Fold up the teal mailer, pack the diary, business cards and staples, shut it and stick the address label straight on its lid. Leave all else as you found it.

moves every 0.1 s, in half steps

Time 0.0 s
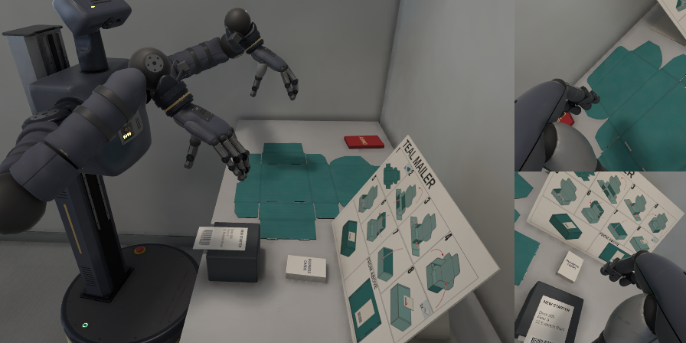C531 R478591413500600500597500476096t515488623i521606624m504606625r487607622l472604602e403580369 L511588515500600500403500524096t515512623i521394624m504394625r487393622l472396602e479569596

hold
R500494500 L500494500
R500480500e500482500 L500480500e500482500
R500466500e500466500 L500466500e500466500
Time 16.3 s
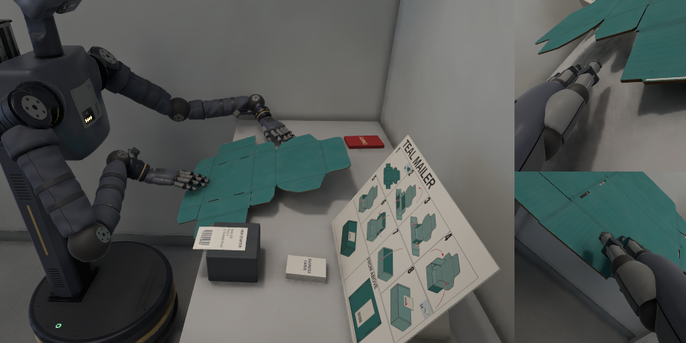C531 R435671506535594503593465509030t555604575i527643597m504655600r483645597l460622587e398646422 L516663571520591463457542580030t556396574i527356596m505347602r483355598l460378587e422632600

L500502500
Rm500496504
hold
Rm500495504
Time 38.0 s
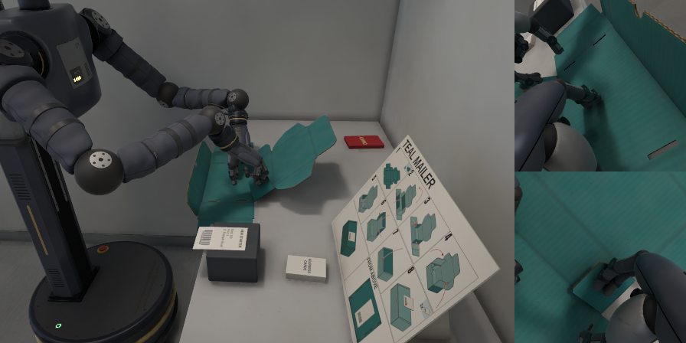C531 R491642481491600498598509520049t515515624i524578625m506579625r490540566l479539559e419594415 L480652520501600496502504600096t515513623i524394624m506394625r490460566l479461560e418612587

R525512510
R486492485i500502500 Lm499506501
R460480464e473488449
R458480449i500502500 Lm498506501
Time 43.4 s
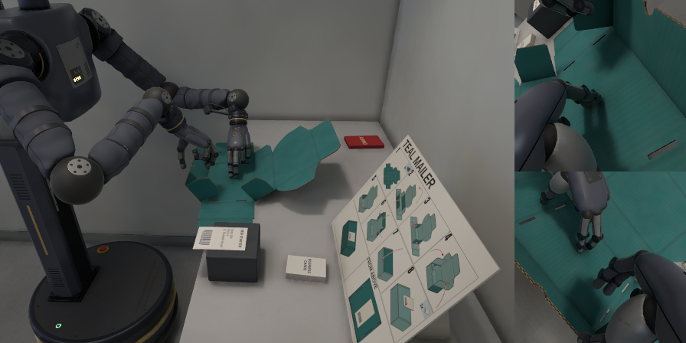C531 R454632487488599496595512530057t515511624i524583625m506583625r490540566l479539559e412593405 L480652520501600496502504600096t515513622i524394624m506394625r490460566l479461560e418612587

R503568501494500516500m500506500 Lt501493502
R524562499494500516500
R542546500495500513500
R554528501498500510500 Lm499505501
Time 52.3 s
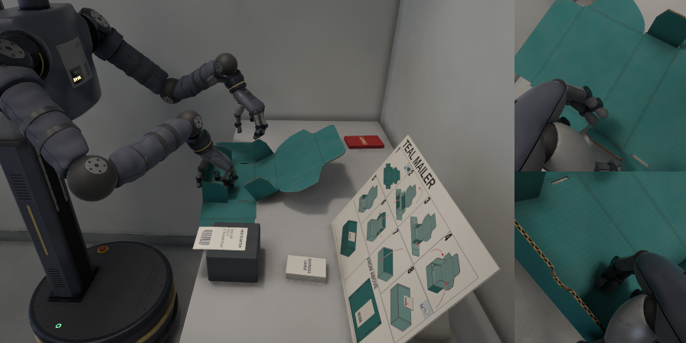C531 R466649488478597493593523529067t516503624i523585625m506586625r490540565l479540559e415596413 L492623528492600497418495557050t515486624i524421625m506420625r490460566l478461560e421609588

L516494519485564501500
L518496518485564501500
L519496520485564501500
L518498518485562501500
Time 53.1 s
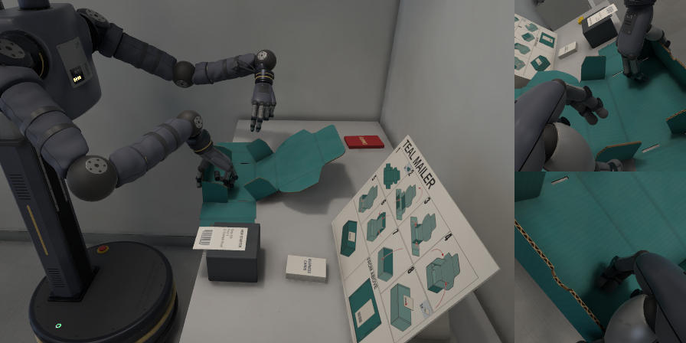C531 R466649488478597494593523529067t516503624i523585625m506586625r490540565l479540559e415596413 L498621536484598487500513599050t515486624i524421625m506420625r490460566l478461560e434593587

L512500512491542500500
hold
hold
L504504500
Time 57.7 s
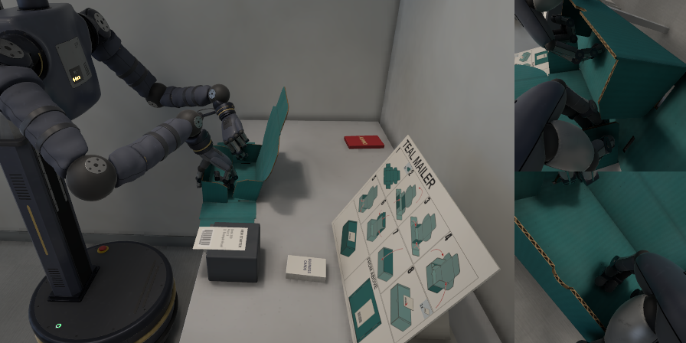C531 R466649488478597493593523529067t516504624i523586625m506586625r490540565l479540559e415596413 L487646527556582493511501599000t518459622i523446626m505449623r490458556l478459551e403617599

L502538490497508462500
L504540494498506472500t497471484i494522489m500511493
L506536499498504483500
L509528500
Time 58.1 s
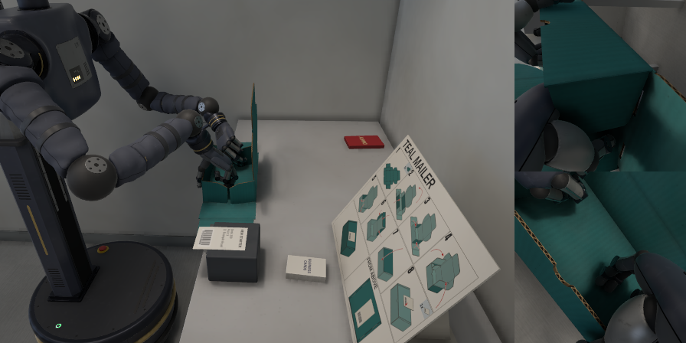C531 R466649488478597493593523529067t516504624i523587625m506586625r490540565l479540559e415596413 L486649526574567488515501599000t519458622i523446626m505450623r490457556l478459551e394620601

Lt502470483i496521490m500512493
L510526502501502502500
hold
hold
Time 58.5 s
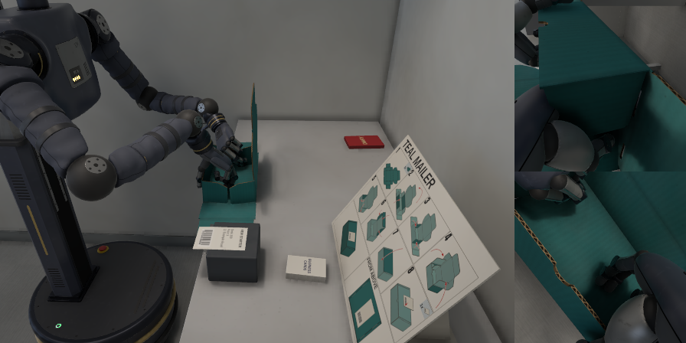C531 R466649488478597493593523529067t516505624i523587625m506586625r490540565l479540559e415596413 L487649526574566488515501599000t519458622i522445626m505450623r490457556l478459551e394620601

hold
R491492495
R489454496i501500500m500501500r500500501
R497412499i501501500m500502501l500499501e525462492
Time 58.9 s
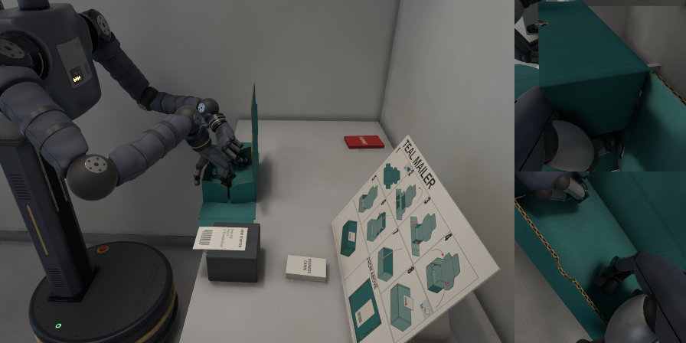C531 R464644487475597492592526529066t515505624i523586626m506586625r490540565l479540559e416595412 L487649526574566488515501599000t519458622i522445626m505450623r490457556l478459551e394620601

R500394500500502500500t500500501i500502500e527454491
R516394497502508481500i500502500m500502500
R534404492506514462500
R546420489509520449500
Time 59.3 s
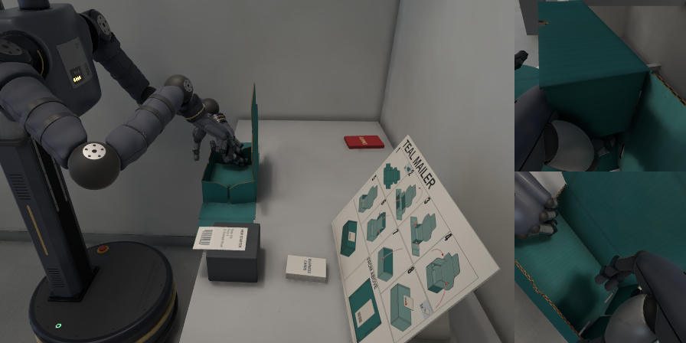C531 R467622487489599495596512524069t515505625i524589625m506589625r490540566l479539560e419587409 L487649526574566488516501599000t519458622i522445626m505450623r490457556l478459551e394620601

R554432487510524444500
R562446490511520446500
R570460488509516454500
R579482488505510469500e501500502
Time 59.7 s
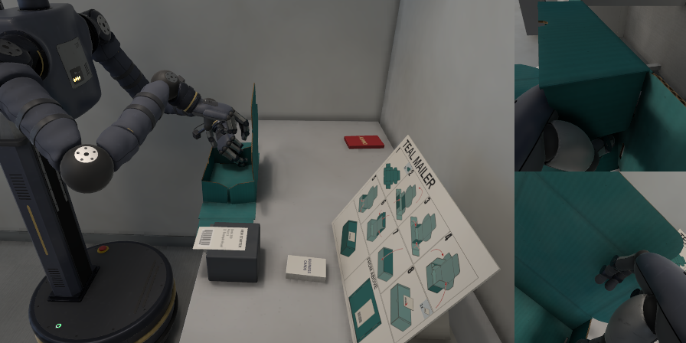C531 R481608484528596502596472508069t515505625i524589625m506589625r490540566l479539560e417588407 L487649526574566488516501599000t519458622i522445626m505450623r490457556l478459551e394620601

R582502491503504483500e508496507
R581516492501500488500e507500510
R565520493500500491500
R499508494500502500500
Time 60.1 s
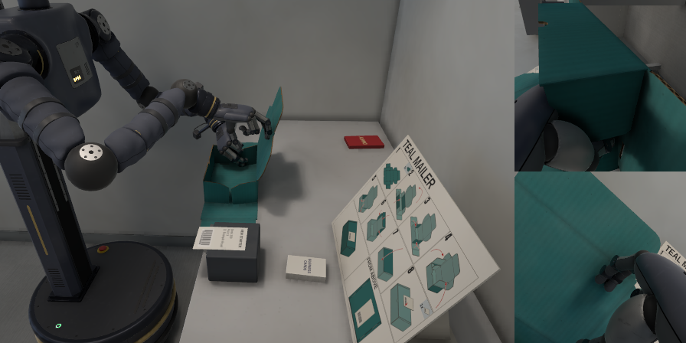C531 R497610483538592502592462507068t515505625i524589625m506587625r490540566l479539560e419587409 L487649526574566488515501599000t519458622i522445626m505450623r490457556l478459551e394620601

R432494489500502509500m500503500
R407508452501504506500
R410532411501506502500e410494411
R413544391499506498500m500500501e389480401
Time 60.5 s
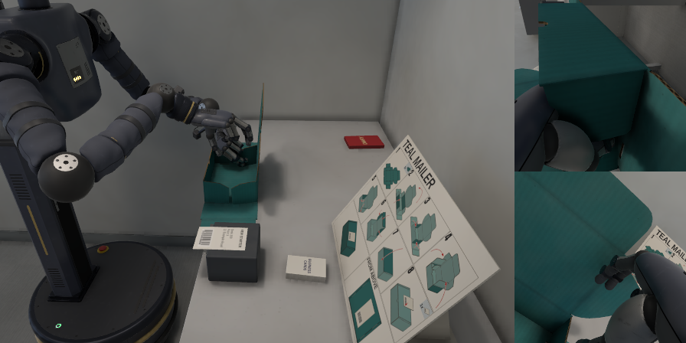C531 R480611472536593501593464504069t515505625i524589625m506590625r490540566l479539560e407587397 L487649526574566488515501599000t519458622i522445626m505450623r490457556l478459551e395620601

R418548391500508496500m500499500e378472410
R424560404499510494500e380472427
R432572415500510491500e391470446
R441584424499510489500
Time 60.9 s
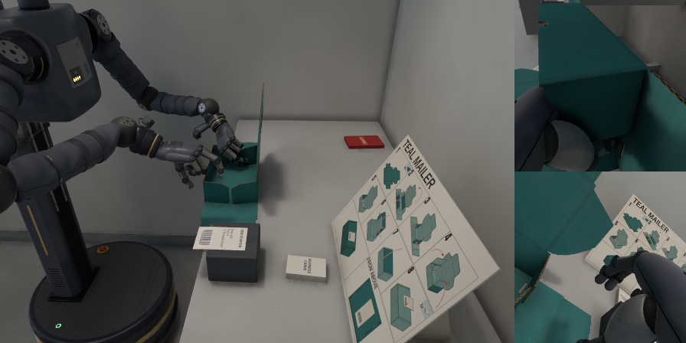C531 R463623451542591499591458497069t515505625i524589625m506589625r490540566l479539560e382581381 L487649526574566488515501599000t519458622i522445626m505450623r490457556l478459551e394620601

R451586437498510487500
R472556465
R495520489
R504504500500500500500
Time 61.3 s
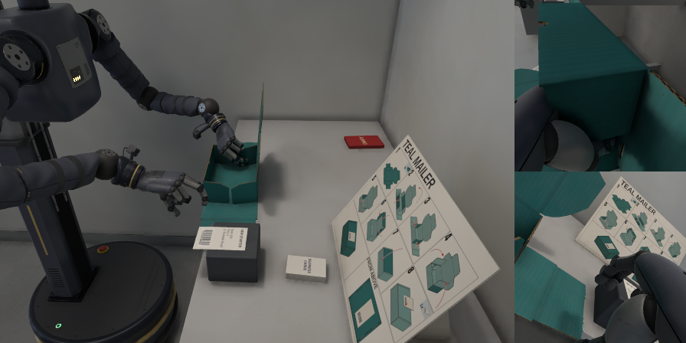C531 R456635442547588496588453494069t515505625i524589625m506589625r490540566l479539560e372580378 L487649526574566488515501599000t519458622i522445626m505450623r490457556l478459551e394620601

R504502500
hold
R506508499499500498500t500502499i500498500m500498500
R515538495500498491500t500505500i500496500m500496500
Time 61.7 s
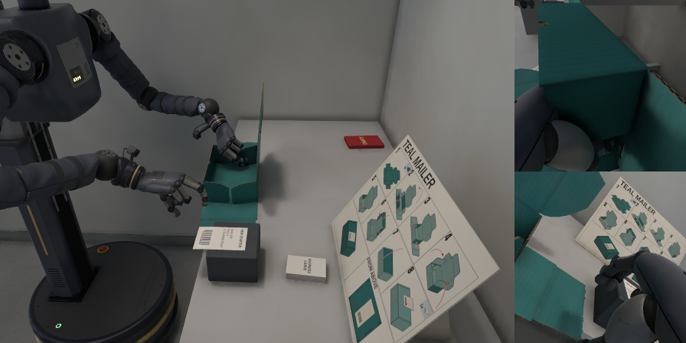C531 R456635442548588497588452494068t515506625i524588625m506589625r490540566l479539560e372580378 L487649526574566488515501599000t519458622i522445626m505450623r490457556l478459551e394620601

R523572489498496483500t500500499i500498500m500498500
R527588487498496479500t499500500
R531582490498494479500i500501500m500501500e506550526
R546552493499496485500
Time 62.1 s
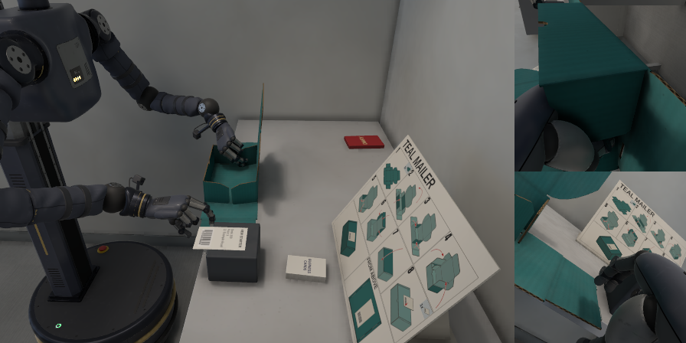C531 R460649439559581497581441496064t515507624i524586625m506586625r490540566l479539560e372590383 L487649526574566488515501599000t519458622i522445626m505450623r490457556l478459551e394620601

R559516498500500491500
R547468501
R528428507499502503500
R517406516499504507500
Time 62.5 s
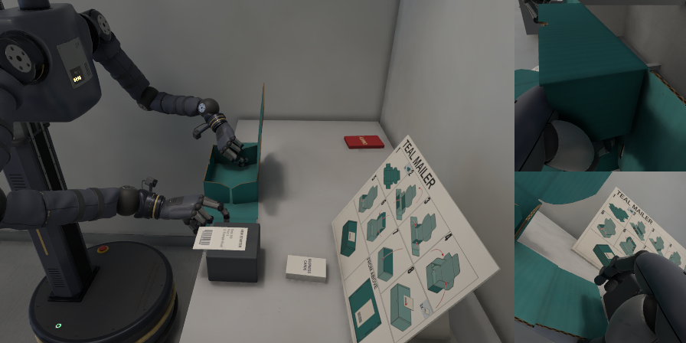C531 R470646439563578497578437497066t514506624i524587625m506587625r490540566l479539560e375591384 L487649526574566488515501599000t519458622i522445626m505450623r490457556l478459551e394620601

R513406527500506509500t501501500e522472489
R514412542502506508500e534486501
R513420558501504506500t502502500e545502514
R512432574501504506500t503503500
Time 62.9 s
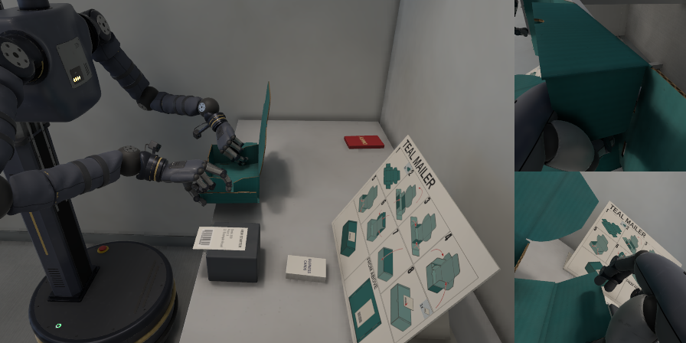C531 R472626448559581495581441494067t513505624i524587625m506587625r490540566l479539560e382587384 L487649526574566488515501599000t519458622i522445626m505450623r490457556l478459551e394620601

R512444583500506509500
R511460590502506513500t503504500
R512478594502504519500e582542573
R517502585503502538500t503503501e589526577
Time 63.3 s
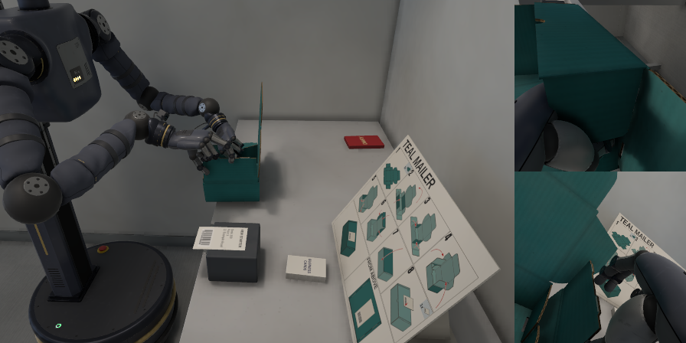C531 R473617464553585494584447491065t515507624i524587625m506587625r490540566l479539560e397596396 L487649526574566488515501599000t519458622i522445626m505450623r490457556l478459551e395620601

R519522571506500557500t502502501e585508574
R518536556507496565500
R517540543506486562500
R511532523500464547500t507501500
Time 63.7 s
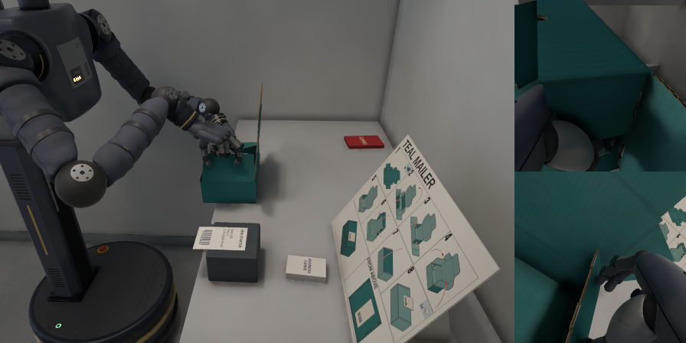C531 R475624479509600498599491494063t514509625i523587625m506587625r490540566l479539560e412596409 L487649526574566488515501599000t519458622i522445626m505450623r490457556l478459551e395620601

R507524505499446530500t504499500
R507520492499436516500t499498500
R508518489497432508500i501498500
R511518490496432502500i501497500
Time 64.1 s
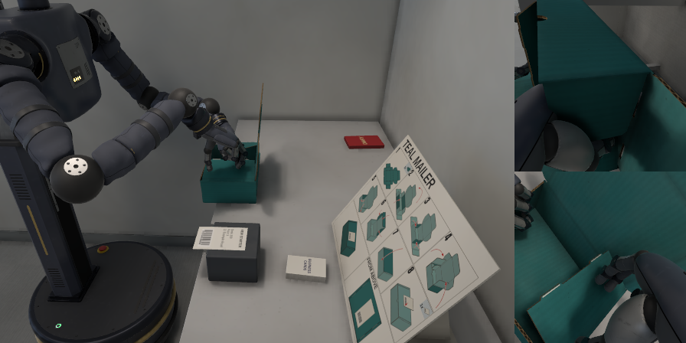C531 R475627478496600496592505538065t516507625i523588625m506587625r490540566l479539560e412591404 L487649526574566488515501599000t519458622i522445626m505450623r490457556l478459551e395620601

R513520489496432497500
R514518489496432495500
R515518490493432495500
R518516491488432493500
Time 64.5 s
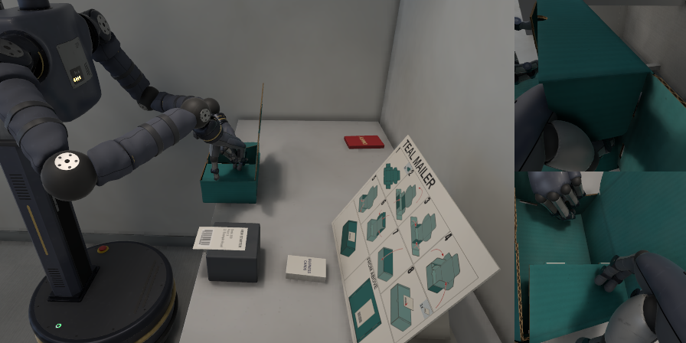C531 R478630476503600492562505578065t516507625i524587625m506587625r490540566l479539560e412587401 L487649526574566488515501599000t518458622i522445626m505450623r490457556l478459551e395620601

R519514493485432492500
R520514495485432492500i501498501
R520514495486438494500
R513510496491462495500
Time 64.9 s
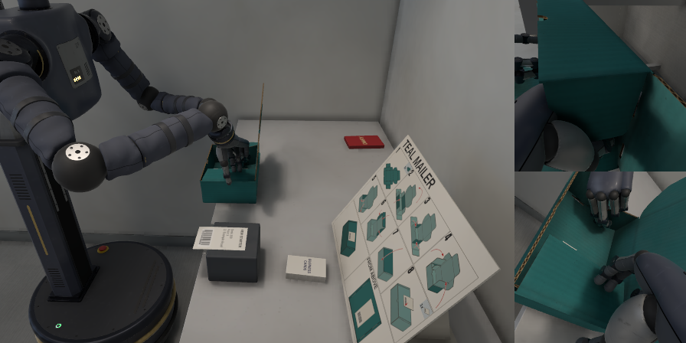C531 R482632475515598486518511598065t516507625i524587626m506587625r490540566l479539560e417584404 L487649526574566488515501599000t518458622i522445626m505450623r490457556l478459551e395620601

R507506496496486497500i500497500
hold
L501526502
R504508498t499503500i500496500m500496500
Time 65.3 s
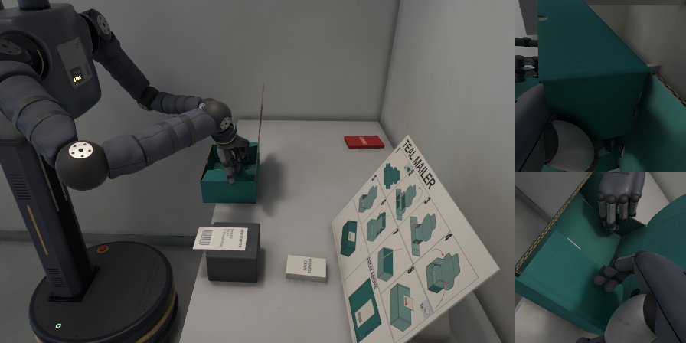C531 R482632475517598486512512599065t516507625i524587626m506587625r490540566l479539560e417584404 L487649526574566488515501599000t518458622i522445626m505450623r490457556l478459551e395620601

R501520497494500496500i500495500m500495500
R496532495491500491500t500503500m500495500
R496534495488500490500t500503500m500495500e493502495
R496530497488502493500t500503500i500495500m500495500
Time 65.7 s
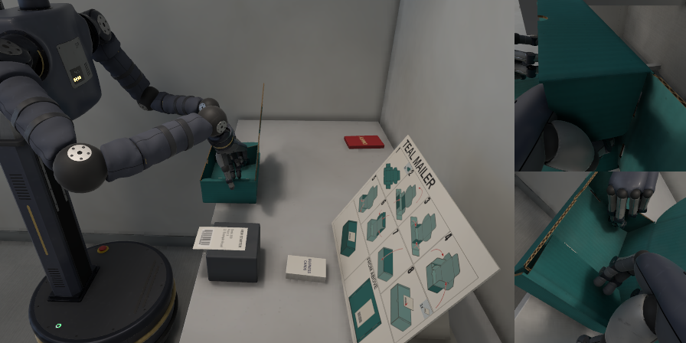C531 R482636474521596483512515598058t515510625i524585626m506582625r490540566l479539560e416585404 L487649526574566488515501599000t518458622i522445626m505450623r490457556l478459551e395620601

R501522497487502495500t500503500i500495500m500495500
R502518499488502499500t500504500i500499500m500499500
R504516498490504498500i500502500m500502501
R503516496490504498500t500504500
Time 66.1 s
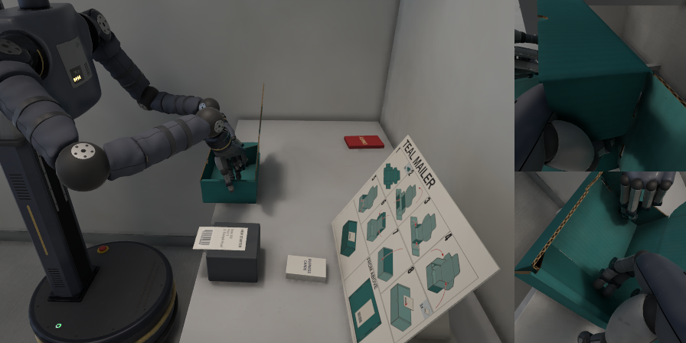C531 R481639474524594475514522596051t515514625i524581625m506578625r490540566l479539560e417585405 L487649526574566488515501599000t518458622i522445626m505450623r490457556l478459551e395620601

R503516496488504499500t500504500i500501500
R504514498488504499500t500504500m500499500
R504514498488504499500t500505500m500499500
R504514498488504499500t500504500
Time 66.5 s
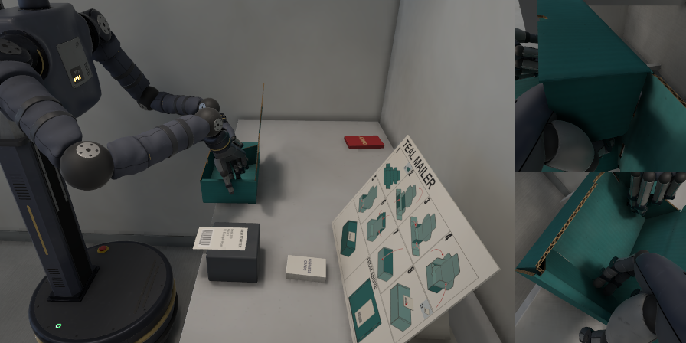C531 R481642473525591466517530594048t515519625i524583625m506580625r490540566l479539560e418585407 L487649526574566488515501599000t518458622i522445626m505450623r490457556l478459551e395620601

R504514498488504499500t500504500
R504514498490502498500t500504500
R503514496490502498500t500504500
R504514498490502498500t500504500
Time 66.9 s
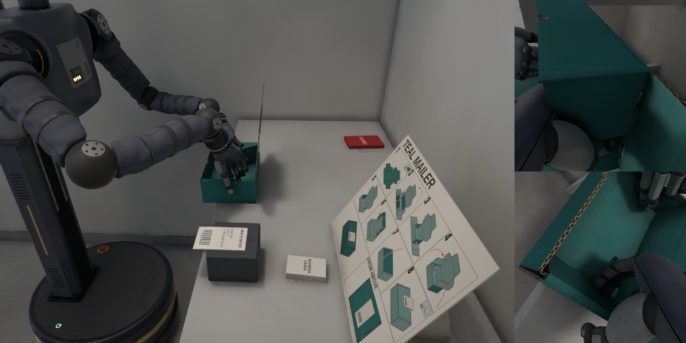C531 R481643473525588460519536591043t515523625i524583625m506581625r490540566l479539560e419586408 L487649526574566488516501599000t518458622i522445626m505450623r490457556l478459551e395620601

R504510498493502499500t500504500
Rt500504500
R504504498t500505500
Rt500504500
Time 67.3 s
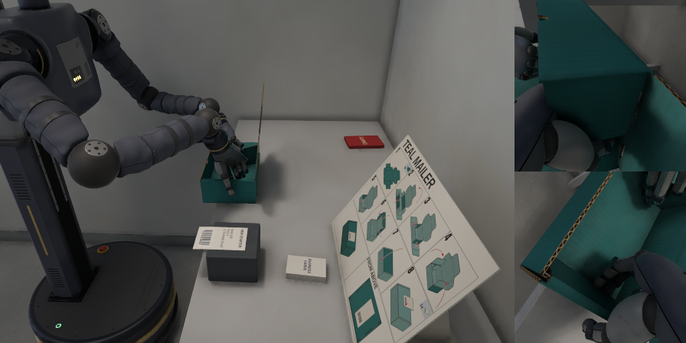C531 R481644473526586457521539590039t515528625i524583625m506581626r490540566l479539560e420586409 L487649526574566488515501599000t518458622i522445626m505450623r490457556l478459551e395620601

Rt499504500
Rt499504500
Rt500502500
R504502498t501506498i500496500m500496499r500500499l500501499
Rt501507497i500495500m500495499r500500498l500501498
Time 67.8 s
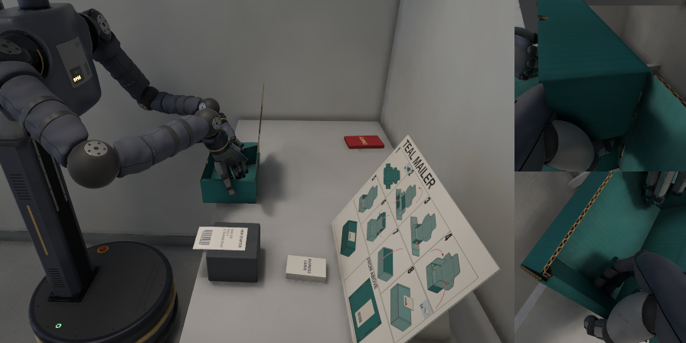C531 R481644473526586457520539590034t515533625i524582625m506581626r490540566l478539559e420586409 L487649526574566488516501599000t518458622i522445626m505450623r490457556l478459551e395620601

R504500500t501508497i500494499m500493498r500500497
Ri499494499m500493499l501500498
R503498501t500505499m500493499r500501498
R503498501t500506498i499496500l500500498
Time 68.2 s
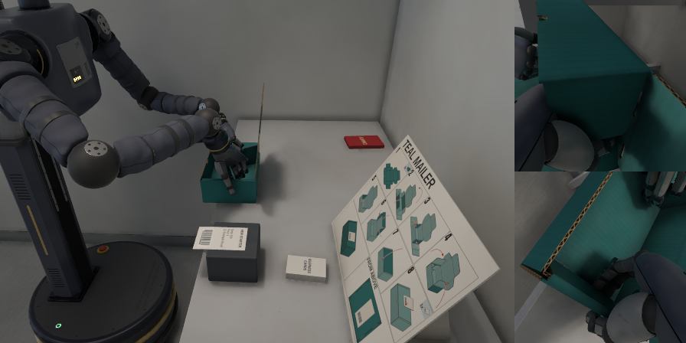C531 R481644473526586457520539590025t516537623i523578625m506577625r490540563l479539557e420586409 L488649526574566488515501599000t518458622i522445626m505450623r490457556l478459551e395620601

R503498501t500508498i500496500m500494499r500501499
R503498501t500509498i500496500m500494499r500500499
R504498503t500509497i500495499m500493498
R504498503t500511496i500494499m500492498r500500499
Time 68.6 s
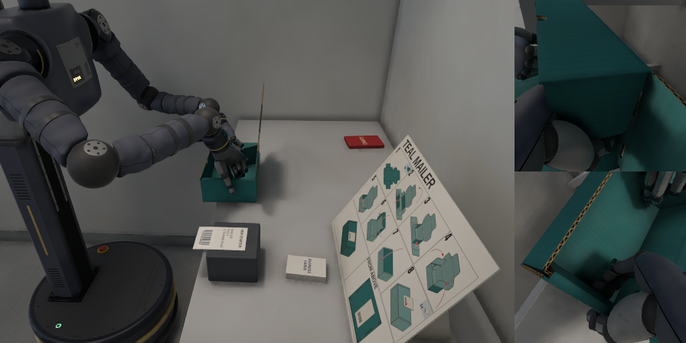C531 R481643472526586457520539590020t516540623i523575625m506575625r490541561l478540556e420586409 L488649526574566488516501599000t518458622i522445626m505450623r490457556l478459551e395620601

Rt500512496i500494499m500492498l501501499
R504500503t500513495m500492498r499500499
Rt501514495i500495499m500492498
Rt501515494i499494499m500492498r500500499l500500499
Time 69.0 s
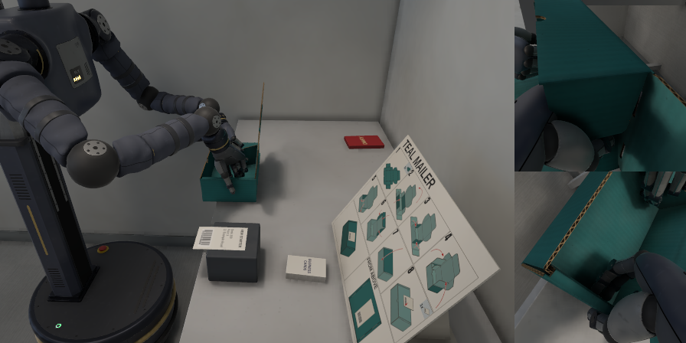C531 R481643472526586457521539590016t516541622i524572624m506572624r490541561l479540555e420586409 L488649526574566488515501599000t518458622i522445626m505450623r490457556l478459551e395620601

Rt501516494m500491498
Rt501517493i499494499r500501499
Rt501518493i500493499m499490497r500501499
Rt501519492i500493499m499489497 L501526502
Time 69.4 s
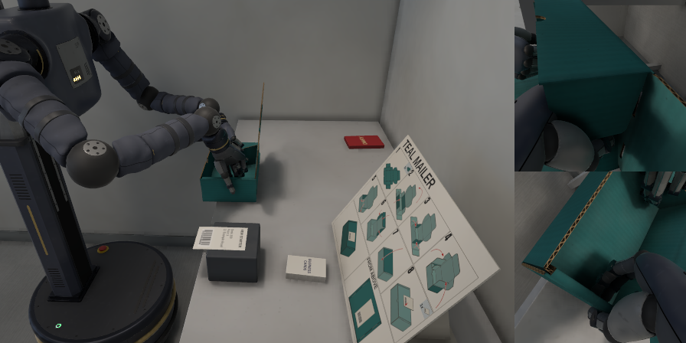C531 R481643472526586457521539590012t516543622i523570624m506570624r490542559l479540554e420586409 L488649526574566488515501599000t518458622i522445626m505450623r490457556l478459551e395620601

Rt501520492i500493499r500500499l500501499
Rt501521491i499493499m500490497
Rt501522490m500490497
Rt502523489i499493498m500489496r500500499
Rt502524488i499492498
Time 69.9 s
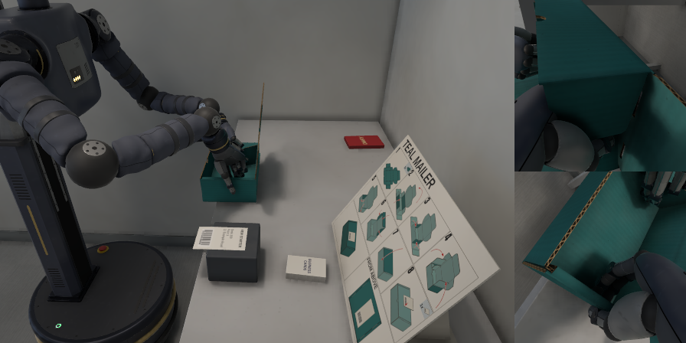C531 R481643472526586457520539590007t516544623i523566624m506567624r490542558l478541553e419586409 L488649526574566488515501599000t518458622i522445626m505450623r490457556l478459551e395620601

Rt502525487m500488495r500501499l500500499
R504502507509498500500t502526486
R503504505524492499500t502527486i499491497m499487495
R502504504532490498500t502529485i499490497m499487495r500500499
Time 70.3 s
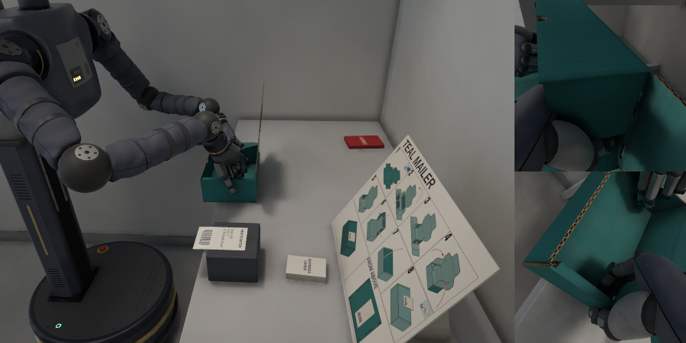C531 R481644472527591468517528594005t515545623i523565624m506565623r490543558l478541552e417586406 L488649526574566488515501599000t518458622i522445626m505450623r490457556l478459551e395620601

R501504502534488497500t503530484m499487495
R504506503530490499500t504531483i499490497l501500499
R504512505526492498500t504531482i499489496m500486494r499501499
R504516507519494498500l500501499
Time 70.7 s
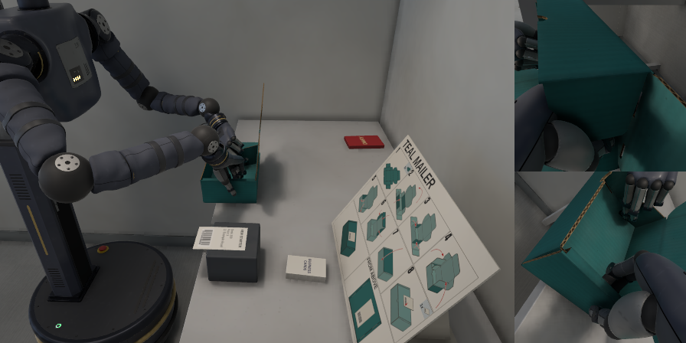C531 R481644471531594488511509599004t515545623i523564624m506564624r490543557l479541551e410588400 L488649526574566488515500599000t518458622i522445626m505450623r490457556l478459551e395620601

R504524507511496499500i499490497
R502532508508498503500m499488494
R501538506508498503500t505533481i498490497
R503540505
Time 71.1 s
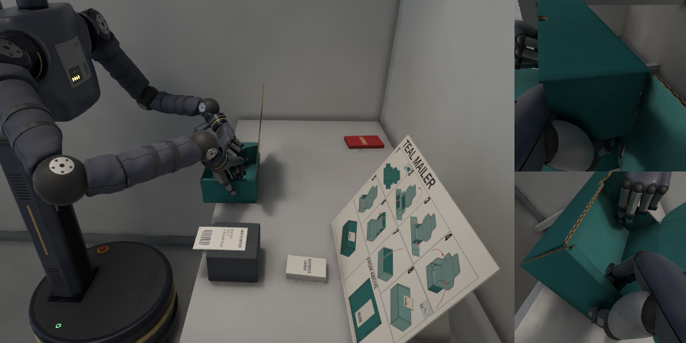C531 R482645472533594494509503600003t515544623i523562623m506563623r489544556l478542551e408589399 L487649526574566488515500599000t518458622i522445626m505450623r490457556l478459551e395620601

Rt505534480
Ri499491497
hold
Rt504531483i499492497m499490496
R500540504t502515494i500496499m500496498 L502522499
R501542506t500499500i500501500m500501500r500500501 L502516499
